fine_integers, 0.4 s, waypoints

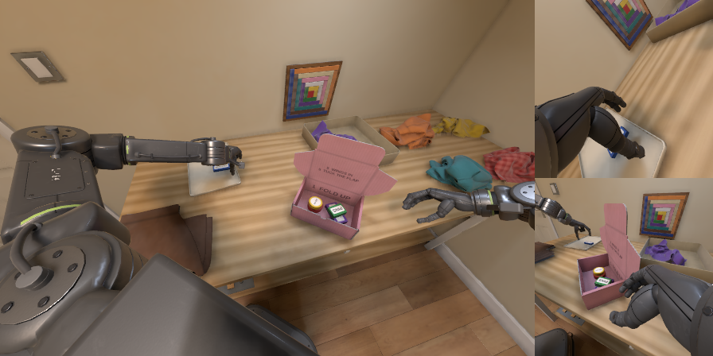R 541 -212 952, -46 44 -77, 69 72 0, 34, tips 13 16 104, 18 63 105, 3 63 105, -11 63 102, -23 65 92. L 523 379 899, 14 9 -99, -95 -27 -16, 68, tips 13 1 105, 20 -80 105, 5 -80 105, -9 -34 56, -18 -33 50. Base. Head 27 48. Camera 124 36 1388, 60 30 -74, 45 -89 0
54061,-21153,95205,-9219,-22991,-3364,3375,1259,1648,10433,1765,6283,10536,319,6283,10521,-1058,6316,10184,-2277,6482,9197,52308,37854,89913,-23828,18014,-908,6848,1276,138,10483,1980,-7964,10516,494,-7976,10539,-859,-3365,5569,-1812,-3279,5029,0,0,0,4688,8371

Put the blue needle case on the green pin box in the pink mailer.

54061,-21156,95205,-9216,-22990,-3366,3374,1269,1636,10433,1765,6258,10531,317,6201,10523,-1059,6238,10183,-2355,6454,9200,52876,48949,86618,-28636,12974,-60,6874,1289,136,10486,1983,-7968,10514,491,-7975,10538,-864,-3357,5570,-1787,-3282,5035,4,-16,0,4681,8372
